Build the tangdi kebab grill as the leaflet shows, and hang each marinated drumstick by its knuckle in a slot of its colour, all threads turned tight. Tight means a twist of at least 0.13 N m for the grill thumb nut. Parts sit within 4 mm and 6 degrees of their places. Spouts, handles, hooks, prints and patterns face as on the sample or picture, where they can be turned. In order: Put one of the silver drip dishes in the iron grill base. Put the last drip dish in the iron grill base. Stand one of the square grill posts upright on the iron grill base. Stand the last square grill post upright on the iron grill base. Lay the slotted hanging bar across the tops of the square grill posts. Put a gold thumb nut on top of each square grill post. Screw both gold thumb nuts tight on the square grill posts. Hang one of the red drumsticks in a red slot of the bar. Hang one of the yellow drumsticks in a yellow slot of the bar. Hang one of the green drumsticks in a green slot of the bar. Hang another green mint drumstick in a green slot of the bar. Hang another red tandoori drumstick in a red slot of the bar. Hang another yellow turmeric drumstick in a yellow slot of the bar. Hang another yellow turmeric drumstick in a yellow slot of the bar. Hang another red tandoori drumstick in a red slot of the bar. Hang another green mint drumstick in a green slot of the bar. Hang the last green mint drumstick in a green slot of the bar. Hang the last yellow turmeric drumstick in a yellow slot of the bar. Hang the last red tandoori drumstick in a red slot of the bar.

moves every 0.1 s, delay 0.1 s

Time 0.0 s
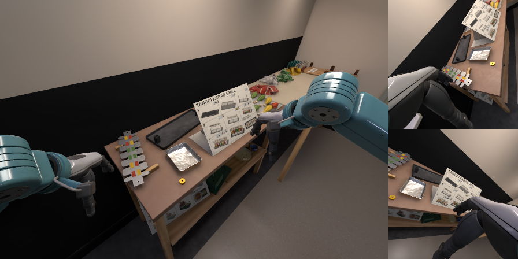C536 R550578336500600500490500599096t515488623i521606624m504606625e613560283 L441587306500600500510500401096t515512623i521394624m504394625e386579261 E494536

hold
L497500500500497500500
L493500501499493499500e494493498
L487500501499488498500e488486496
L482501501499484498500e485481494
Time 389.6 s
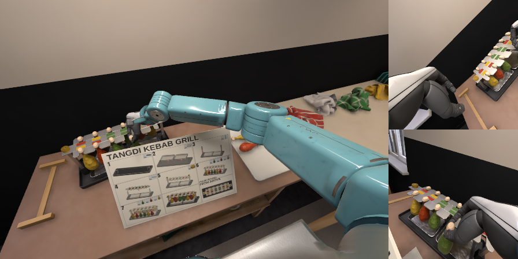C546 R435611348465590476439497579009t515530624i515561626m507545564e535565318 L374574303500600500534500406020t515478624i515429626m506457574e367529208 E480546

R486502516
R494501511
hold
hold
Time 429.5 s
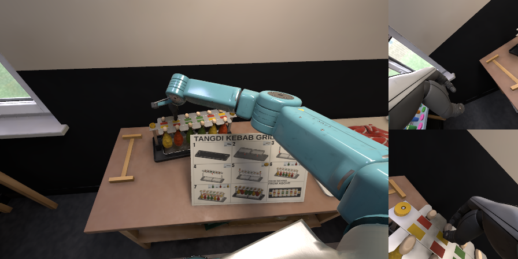C546 R478613382500600501477499597009t515528625i516560626m506543572e548561322 L374574303500600500534500406020t515478624i515429626m506457574e367530208 E480546

Rt500501500i500499500m500500501
Rt500499500i500500501
Rt500498500i500501500
Rt500497500i500502500
Rt500497500i500503499
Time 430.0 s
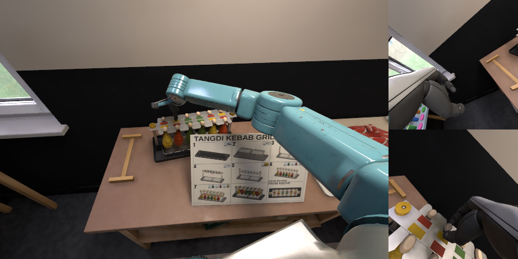C546 R478613382500600501477499597011t515527624i516561626m506543573e548561322 L374574303500600500534500406020t515478624i515429626m506457574e367530208 E480546

Rt500494500i500508499
Rt500490500i499510499m500500501
Rt500490500i499508500
Rt500492500
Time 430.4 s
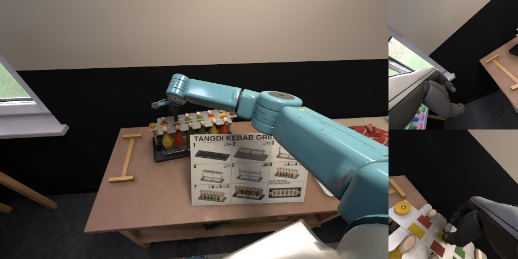C546 R478613382500600501477499597021t515521624i515570625m506544574e548561322 L374574303500600500534500406020t515478624i515429626m506457574e367530208 E480546

R500498500i500501500
R501488500
R505477501t500502500
R522479505t500506500e522488504
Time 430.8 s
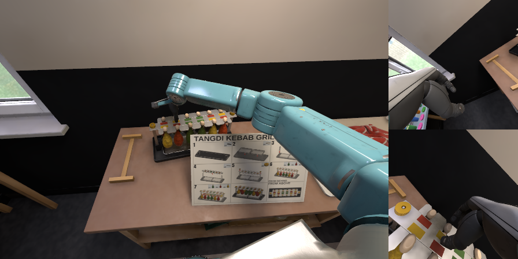C546 R478610382500600501477499597028t515515624i515572625m506544574e549559323 L374574303500600500534500406020t515478624i515429626m506457574e367530208 E480546

R541488508t500507500
R553494511
R555497511
R554498511499500500500
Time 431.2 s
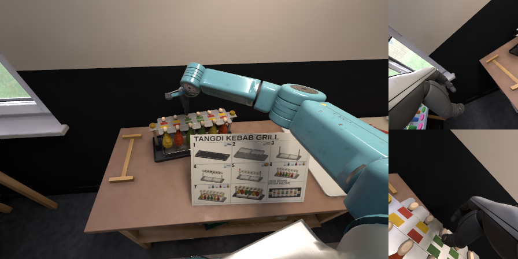C546 R498605386500600501477499597021t515522624i515572625m506544574e566557323 L374574303500600500534500406020t515478624i515429626m506457574e367530208 E480546

R551498510
R542498508e530494494
R530498506
R516499504
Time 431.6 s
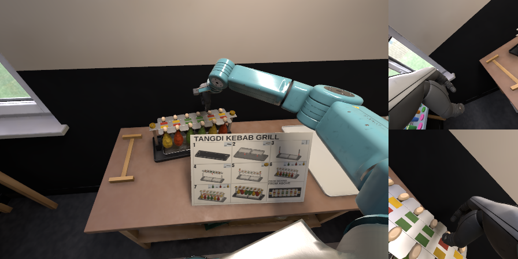C546 R514604389500600500477500597021t515522624i515572625m506544574e579555320 L374574303500600500534500406020t515478624i515429626m506457574e367530208 E480546

hold
R500501500
hold
hold
hold
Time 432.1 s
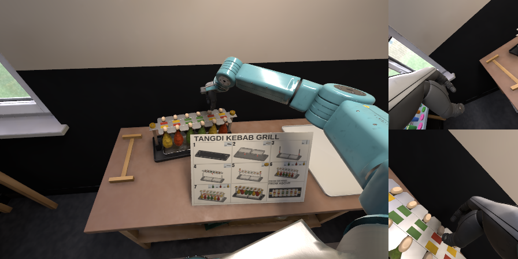C546 R517604390500600500477500597021t515522624i515572625m506544574e580555320 L374574303500600500534500406020t515478624i515429626m506457574e367530208 E480546

hold
R500509500
R500518500
R500522500
R500519500
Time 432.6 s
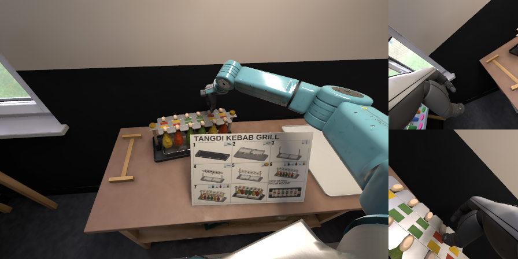C546 R517609390500600500477500597021t515522624i515572625m506544574e580558319 L374574303500600500534500406020t515478624i515429626m506457574e367530208 E480546

R500512500
R500505500
hold
Rt500502500i500498500
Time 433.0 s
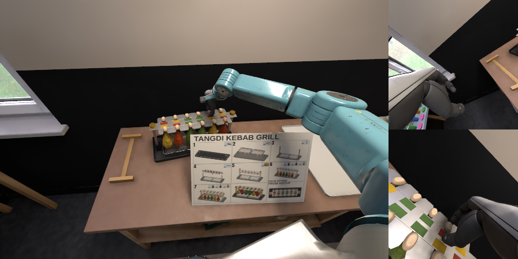C546 R517613390500600500477500597021t515522624i515572625m506544574e579559319 L374574303500600500534500406020t515478624i515429626m506457574e367530208 E480546

Rt500504500i500496500
hold
Rt500504500i500496500
Rt500504500i500496500
Rt500504500i500496500
